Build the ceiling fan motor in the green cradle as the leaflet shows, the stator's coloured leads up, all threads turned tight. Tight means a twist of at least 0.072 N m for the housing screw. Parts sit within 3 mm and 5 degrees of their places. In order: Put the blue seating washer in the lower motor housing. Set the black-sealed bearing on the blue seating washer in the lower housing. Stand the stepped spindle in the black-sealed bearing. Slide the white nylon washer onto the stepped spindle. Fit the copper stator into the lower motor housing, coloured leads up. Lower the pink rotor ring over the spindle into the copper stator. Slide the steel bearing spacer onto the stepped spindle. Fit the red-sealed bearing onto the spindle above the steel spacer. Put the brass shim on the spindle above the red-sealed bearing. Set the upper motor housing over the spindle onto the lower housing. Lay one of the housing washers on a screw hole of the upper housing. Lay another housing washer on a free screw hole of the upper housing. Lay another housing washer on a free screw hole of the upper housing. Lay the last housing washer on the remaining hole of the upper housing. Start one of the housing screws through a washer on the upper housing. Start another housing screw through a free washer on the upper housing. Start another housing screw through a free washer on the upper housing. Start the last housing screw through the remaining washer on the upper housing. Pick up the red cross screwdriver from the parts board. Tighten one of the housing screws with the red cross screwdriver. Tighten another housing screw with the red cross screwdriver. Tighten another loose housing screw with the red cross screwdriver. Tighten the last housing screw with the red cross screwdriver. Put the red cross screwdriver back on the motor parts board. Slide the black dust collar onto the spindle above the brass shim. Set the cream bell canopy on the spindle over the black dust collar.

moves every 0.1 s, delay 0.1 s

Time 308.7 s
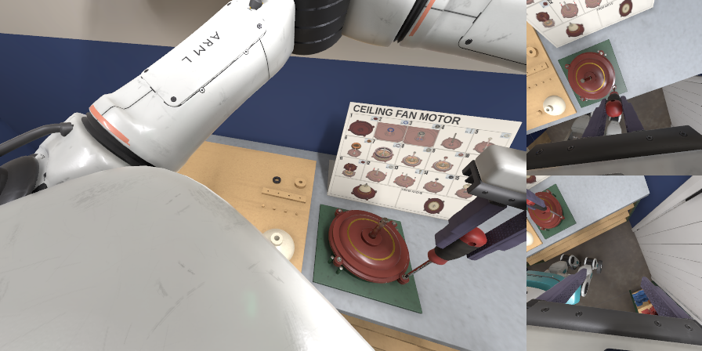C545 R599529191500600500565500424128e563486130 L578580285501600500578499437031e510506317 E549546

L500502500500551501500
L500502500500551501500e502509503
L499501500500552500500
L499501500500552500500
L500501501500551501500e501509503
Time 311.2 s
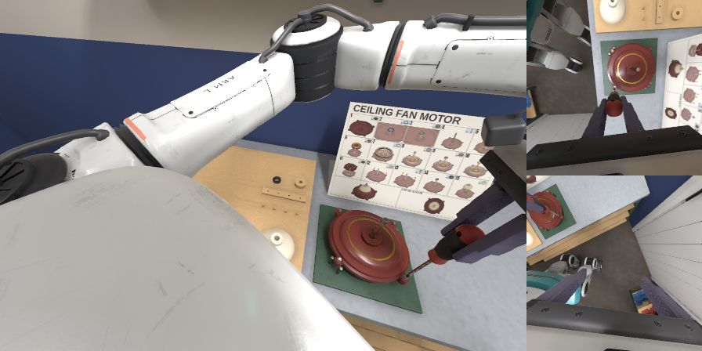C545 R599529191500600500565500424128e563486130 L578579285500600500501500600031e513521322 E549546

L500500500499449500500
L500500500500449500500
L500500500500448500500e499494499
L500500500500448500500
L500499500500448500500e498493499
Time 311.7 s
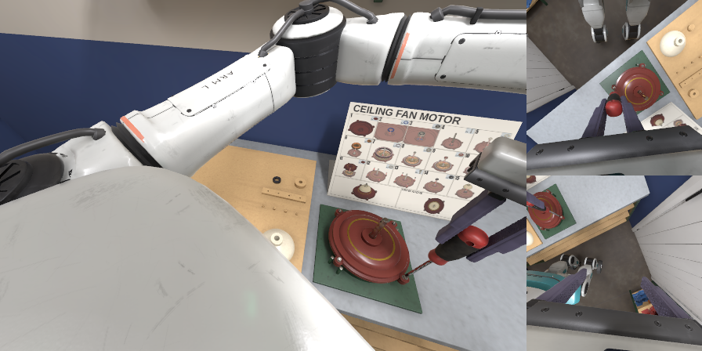C545 R599529191500600500565500424128e563486130 L578579285500600500417500555031e513518322 E549546

L500500500500448500500
L500500500500448500500e499493498
L500500500500448500500
L500499499500448500500e498492498
L500500500500448500500
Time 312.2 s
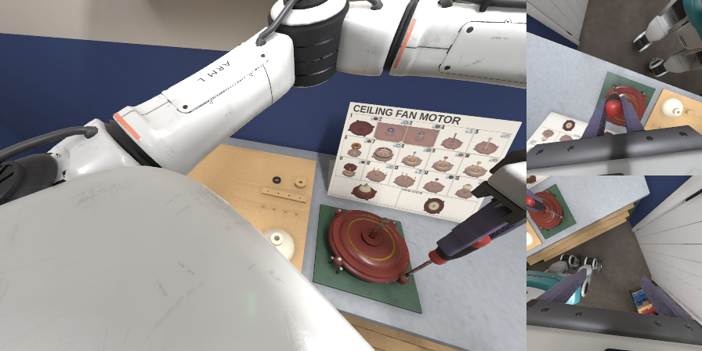C545 R599529191500600500565500424128e563486130 L578579285500600500409500459031e512514321 E549546

L500499500500448500500e498491497
L500500500499448500500
L500499500499448500500e498491497
L500500500500448500500
L500499500500448500500
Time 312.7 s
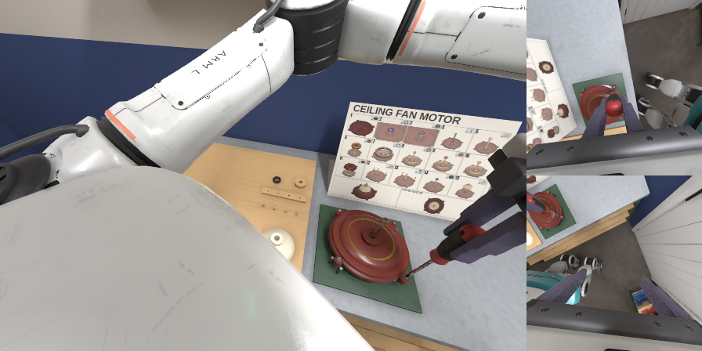C545 R599528191500600500565500424128e563486130 L578579285500600500486500401031e511509319 E549546

L500500500500449500500e498490496
L500500501500449500500
L500499500500448500500
L499500500500448500500e498489495
L500500500500448500500
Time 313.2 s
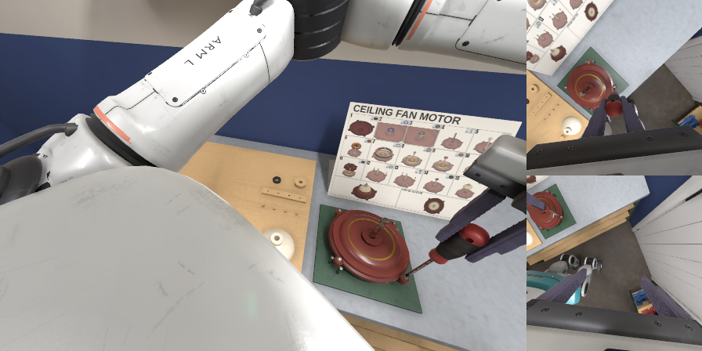C545 R599529191500600500565500424128e563486130 L578579285500600500575500434031e510504316 E549546

L500500499500452500500
L500503500500470500500
L500505500500493499500
L500504500500521500500e500503502
L500502501500542500500e501507504
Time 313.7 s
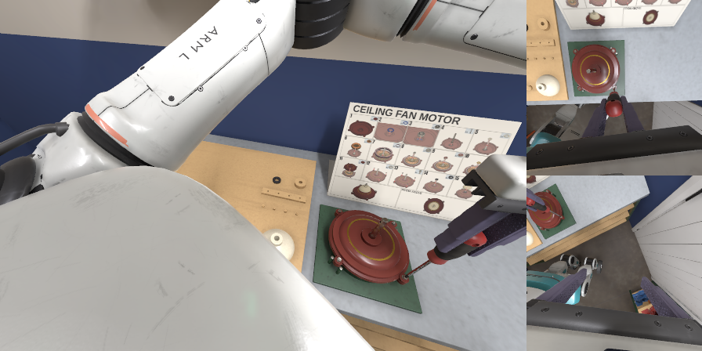C545 R599529191500600500565500424128e563487130 L578581285501600500598499479031e510503316 E549546

L500502500500551500500
L500502500500553500500
L500502500500553501500e502510504
L500502501500553501500
L499501500500553500500
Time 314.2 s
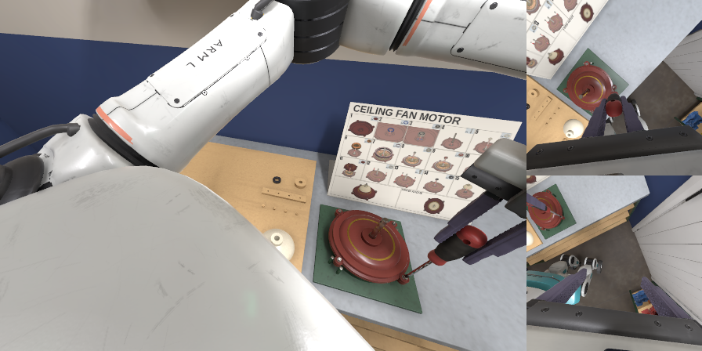C545 R599529191500600500565500424128e563486130 L578581285500600500539500408031e511509318 E549546

L499501501500553500500e502509504
L500501501500553501500
L500501500500553501500e502508502
L499501500501552500500
L499501500501552500500
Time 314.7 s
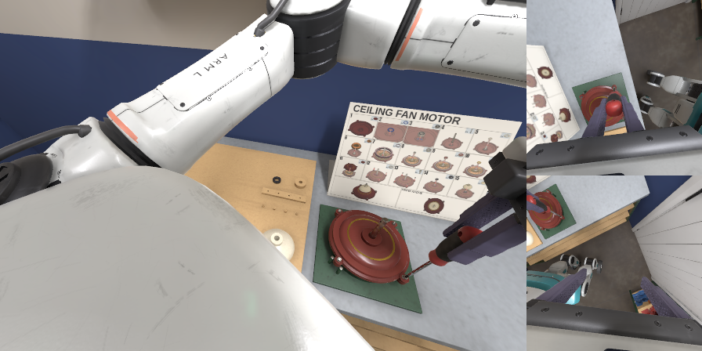C545 R599529191500600500565500424128e563486130 L578581285500600500442500419031e512513321 E549546

L500501501500552501500e502507501
L500501501500552501500
L499501500501552500500
L499501500501552500500e501506501
L500501501500552500500
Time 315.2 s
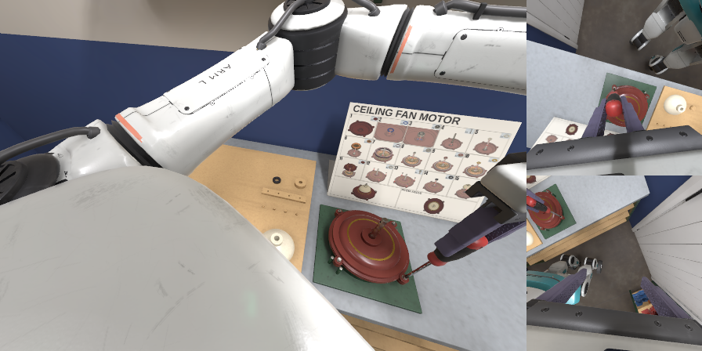C545 R599529191500600500565500424128e563487130 L578581285501600500400501505031e512517322 E549546

L500501501500552501500
L500501500501552500500e503505499
L499501500501552500500
L499501500501552500500e501503500
L500501501500552500500
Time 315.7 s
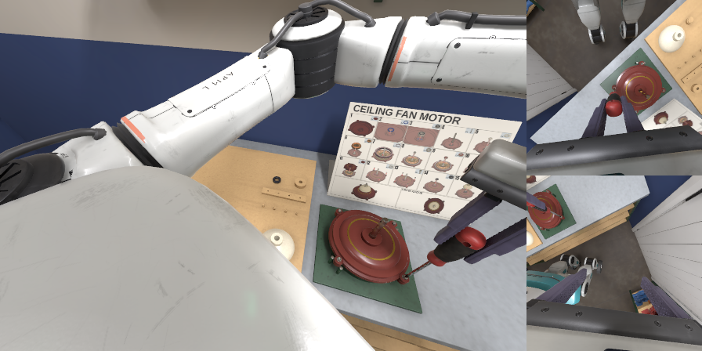C545 R599529191500600500565500424128e563486130 L578581285501600500451501587031e513520322 E549546

L500501501500552501500
L500501500501548500500e502503499
L500501500501530500500
hold
hold
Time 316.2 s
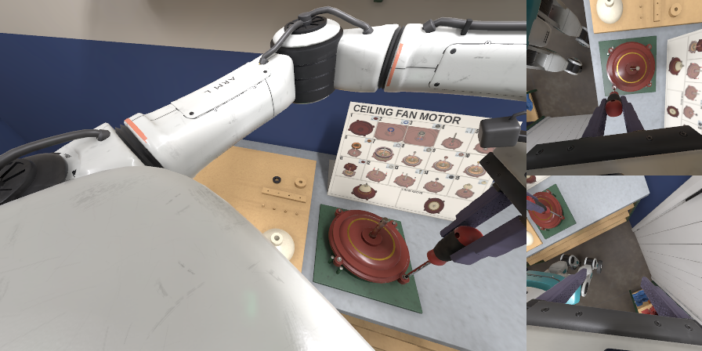C545 R599528191500600500565500424128e563486130 L578581285500600500525500597031e513522322 E549546

hold
L500498500
L500496500500496500500
L500495500500478500500
L500497500500458500500e499493499
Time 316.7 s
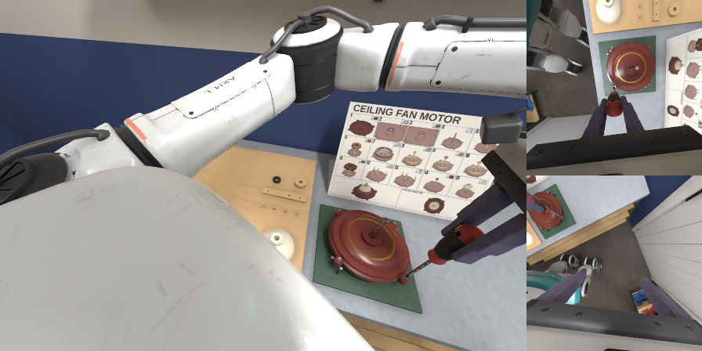C545 R599528191500600500565500424128e563486130 L578579285500600499510501599031e513521322 E549546

L500499500500449500500
L500500500500448500500
L500500500500449500500e499494499
L500500500500448500500
L500499500500448500500
